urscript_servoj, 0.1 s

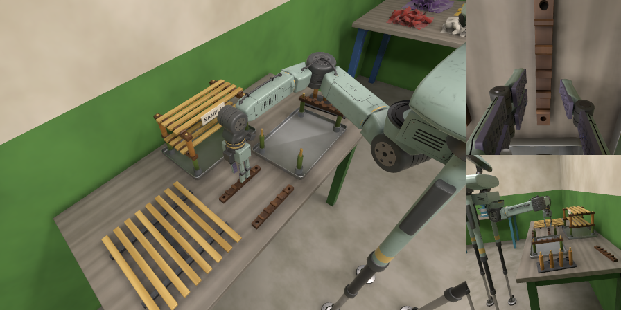R joints 18 100 -89 111 100 -87 -5, 589 283 837, 0 0 -100, 99 13 0, 39. Torso joints 615. Base. Camera 99 607 1552, 58 -36 -73, -61 -78 -10
servoj([0.3174, 1.7427, -1.5573, 1.9430, 1.7396, -1.5248, -0.0792])
rq_move(172)
set_torso([0.615])
set_base([0.000, 0.000, 0.0000])

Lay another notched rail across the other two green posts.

servoj([0.3164, 1.7332, -1.5676, 1.9448, 1.7270, -1.5187, -0.0774])
